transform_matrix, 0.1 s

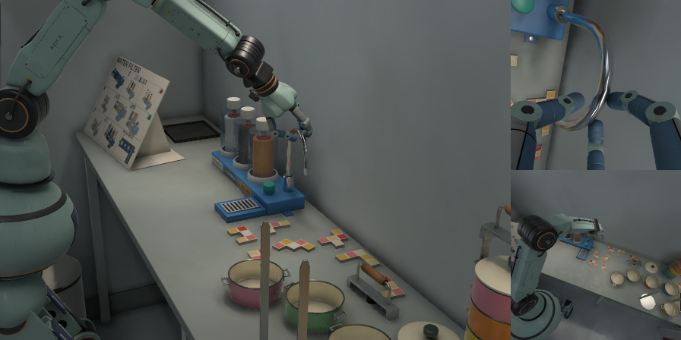R 621 -182 241, 60 1 -80, 78 -23 58, 29, tips 0 -22 146, 19 11 147, -20 11 147. Base. Camera -85 -1532 777, 37 85 -39, 92 -39 1
matrix: 0.178 0.781 0.599 0.621 0.973 -0.231 0.012 -0.182 0.147 0.580 -0.801 0.241; gripper: 0.029; thumb: 0.000 -0.022 0.146; index: 0.019 0.011 0.147; middle: -0.020 0.011 0.147
base: 0.000 0.000 0.000

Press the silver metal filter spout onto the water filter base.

matrix: 0.272 0.760 0.591 0.611 0.939 -0.343 0.009 -0.184 0.209 0.552 -0.807 0.241; thumb: 0.000 -0.023 0.147; index: 0.020 0.011 0.147
